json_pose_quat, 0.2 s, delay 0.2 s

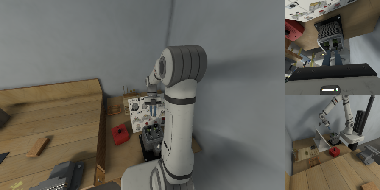R 401 -28 263, -50 5 -87, -18 -98 5, 13. Base. Camera 7 132 784, 75 -16 -64, -21 -98 0
{"arm": {"position": [0.401, -0.028, 0.263], "rotation": [0.001, -0.961, 0.094, 0.259], "gripper": 0.013}, "base": [0.000, 0.000, 0.000]}

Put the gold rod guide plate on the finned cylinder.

{"arm": {"position": [0.507, -0.004, 0.313], "rotation": [-0.005, -0.952, 0.250, 0.178], "gripper": 0.017}}
